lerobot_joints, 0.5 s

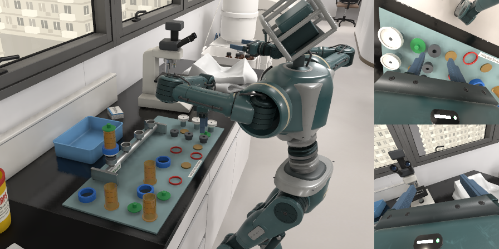R joints 70 103 -69 127 2 -24 -87, 492 -428 1195, 100 1 -1, 1 -100 1, 110. L joints 97 20 -104 107 -86 77 -71, 385 24 936, -1 -1 -100, -39 92 0, 56. Torso joints 405. Base. Camera -373 1225 1662, 51 -73 -45, -81 -59 3
{"right_j1.pos": 70.3, "right_j2.pos": 103.2, "right_j3.pos": -69.5, "right_j4.pos": 127.0, "right_j5.pos": 1.8, "right_j6.pos": -24.2, "right_j7.pos": -87.5, "right_grip.pos": 100, "left_j1.pos": 96.7, "left_j2.pos": 19.9, "left_j3.pos": -103.9, "left_j4.pos": 106.8, "left_j5.pos": -86.4, "left_j6.pos": 76.8, "left_j7.pos": -71.2, "left_grip.pos": 51, "t1.pos": 404.7, "forward.pos": 0.0, "left.pos": 0.0, "turn_left.pos": 0.0}

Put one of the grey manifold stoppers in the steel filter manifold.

{"right_j1.pos": 70.3, "right_j2.pos": 103.2, "right_j3.pos": -69.5, "right_j4.pos": 126.9, "right_j5.pos": 1.7, "right_j6.pos": -24.2, "right_j7.pos": -87.4, "right_grip.pos": 100, "left_j1.pos": 95.5, "left_j2.pos": 19.3, "left_j3.pos": -104.6, "left_j4.pos": 106.4, "left_j5.pos": -87.9, "left_j6.pos": 75.7, "left_j7.pos": -70.8, "left_grip.pos": 51, "t1.pos": 404.7, "forward.pos": 0.0, "left.pos": 0.0, "turn_left.pos": 0.0}
